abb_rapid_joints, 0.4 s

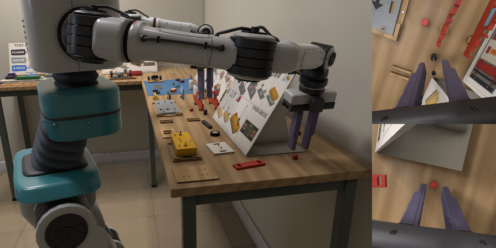R joints 81 39 -86 62 -86 78 125, 594 -265 51, 4 20 -98, 98 -22 0, 30. L joints 94 34 -103 61 -82 82 -50, 594 286 85, 0 0 -100, 97 24 0, 32. Torso joints 364. Base. Camera -82 -941 401, 41 86 -30, 90 -43 -2
T_ROB_R: MoveAbsJ [81.1,38.5,-86.2,62.4,-85.7,78.4,125.1], vmax, fine, tool0;
T_ROB_R: g_MoveTo 30.4;
T_ROB_L: MoveAbsJ [93.7,33.9,-102.8,60.7,-82.0,82.2,-50.2], vmax, fine, tool0;
T_ROB_L: g_MoveTo 32.4;
Set_torso [364.3];
Set_base [0.0,0.0,0.0];

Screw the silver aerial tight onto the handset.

T_ROB_L: MoveAbsJ [87.9,32.8,-103.5,58.6,-83.8,76.5,-50.8], vmax, fine, tool0;
